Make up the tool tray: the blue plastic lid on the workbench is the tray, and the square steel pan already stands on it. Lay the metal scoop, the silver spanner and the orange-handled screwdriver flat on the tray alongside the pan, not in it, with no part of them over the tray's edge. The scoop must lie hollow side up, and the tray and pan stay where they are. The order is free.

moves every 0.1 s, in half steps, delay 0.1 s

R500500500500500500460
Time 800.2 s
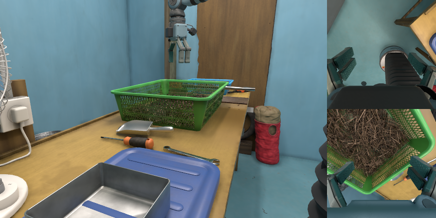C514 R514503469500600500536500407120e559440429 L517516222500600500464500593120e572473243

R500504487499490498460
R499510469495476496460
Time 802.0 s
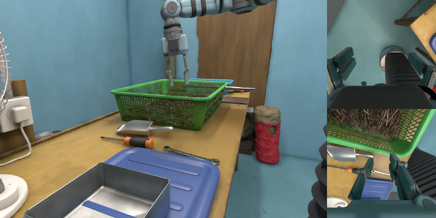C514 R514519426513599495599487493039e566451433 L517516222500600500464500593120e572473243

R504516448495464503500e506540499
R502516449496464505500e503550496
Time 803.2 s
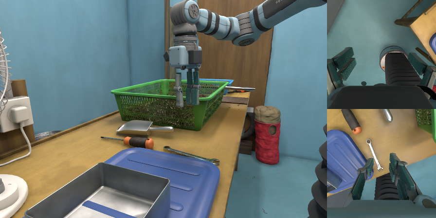C514 R517529393502600497573501568039e567479426 L517516222500600500464500593120e572473243

R508518448496468509500
R507524451496470509500
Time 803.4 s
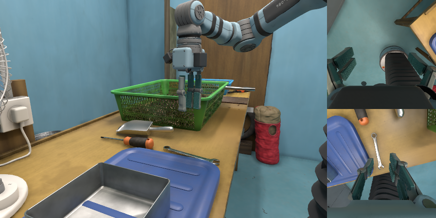C514 R518531387499600496564504577039e567484424 L517516222500600500464500593120e572473243

R505548463497478506500
R502580483499490503500
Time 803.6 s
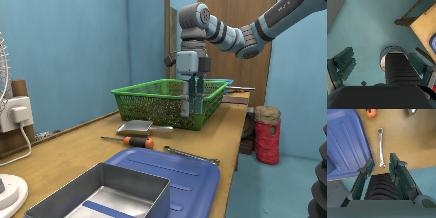C514 R519535383497600494556507582039e569491420 L517516222500600500464500593120e572473243

R501590497
R501574502
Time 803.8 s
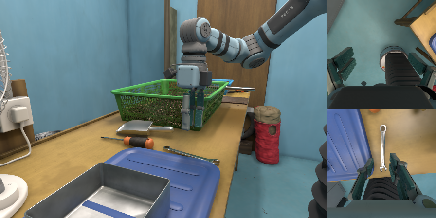C514 R519545382497600494555507583039e572497416 L517516222500600500464500593120e572473243

R502548504
R504520503
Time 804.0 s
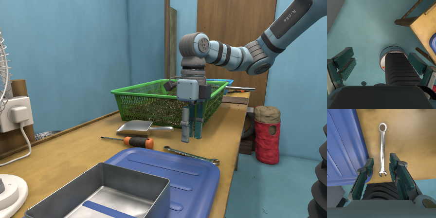C514 R519551382497600494555507583039e573500414 L517516222500600500464500593120e572473243

hold
R500498500
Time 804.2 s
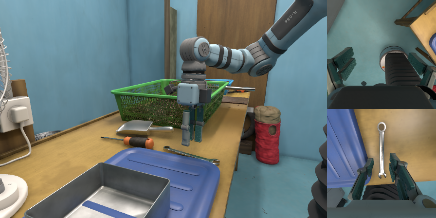C514 R519552382496600494556507583039e574500414 L517516222500600500464500593120e572473243

R498498501500500500488
R500510500
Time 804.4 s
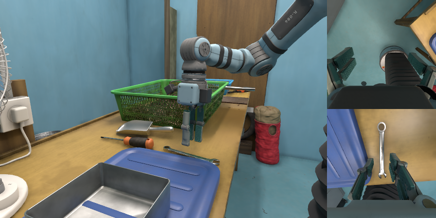C514 R519551382496600494556507583038e574500414 L517516222500600500464500593120e572473243

R502528499500498500500
R502536499
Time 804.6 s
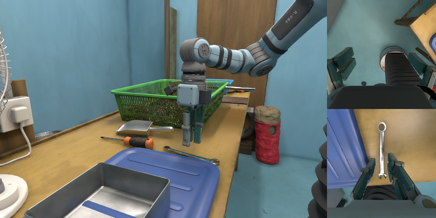C514 R519554382497600494555507583027e574502412 L517516222500600500464500593120e572473243

R499534498
R499528498
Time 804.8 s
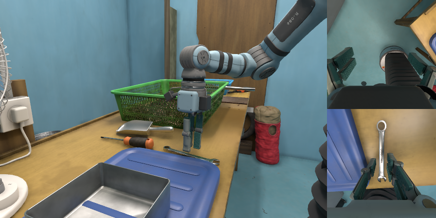C514 R519559382497600494555507583027e575504411 L517516222500600500464500593120e572473243

R501522497501498502500
R502514499
